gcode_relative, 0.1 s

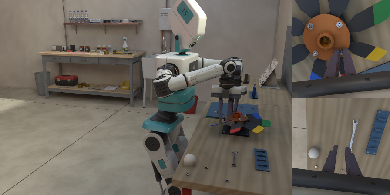R 409 -400 187, 0 0 -100, 99 11 0, 22. L 392 43 98, 0 0 -100, -98 19 0, 12. Base. Camera 615 -1723 651, -40 88 -26, 91 42 -1

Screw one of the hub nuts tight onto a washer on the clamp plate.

T2 G91 G1 X0.0 Y0.0 Z0.0 A0.0 B0.1 C-12.4 S0.0
